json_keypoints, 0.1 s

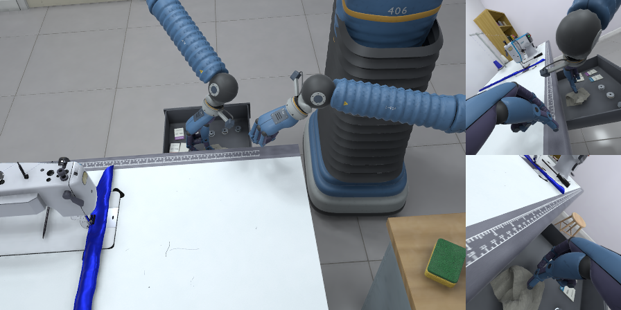R 439 -604 36, 7 12 -99, 17 -98 -11, 11, tips 17 23 144, 15 65 143, 6 34 81, -9 31 70. L 500 -420 155, -19 -20 -96, -42 90 -10, 4, tips 17 -28 144, 15 -61 143, 6 -33 80, -8 -32 70. Camera 1383 -429 1148, -64 -6 -77, -3 100 -5
{"right": {"points": [430.6, -619.3, 155.0, 436.1, -589.2, 37.9, 441.5, -619.6, 34.5], "thumb": [16.8, 23.3, 144.4], "index": [15.0, 64.7, 142.8], "middle": [6.0, 34.0, 81.0], "ring": [-8.7, 31.1, 70.1]}, "left": {"points": [523.2, -396.4, 270.7, 495.3, -409.6, 154.1, 505.4, -430.9, 156.6], "thumb": [17.4, -28.0, 144.2], "index": [14.7, -60.9, 142.9], "middle": [6.3, -32.7, 80.4], "ring": [-8.3, -31.7, 70.2]}}

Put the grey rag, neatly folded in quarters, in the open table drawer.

{"right": {"points": [431.1, -617.7, 144.9, 436.4, -588.0, 27.7, 441.8, -618.6, 24.4], "thumb": [15.4, 16.9, 142.5], "index": [14.9, 64.7, 142.0], "middle": [6.1, 34.4, 81.2], "ring": [-8.7, 31.1, 70.2]}, "left": {"points": [523.2, -396.5, 270.6, 495.2, -409.2, 154.0, 505.7, -431.4, 156.5], "thumb": [15.0, -16.8, 142.1], "index": [14.5, -60.6, 142.9], "middle": [6.4, -33.7, 81.2], "ring": [-8.2, -31.6, 70.3]}}
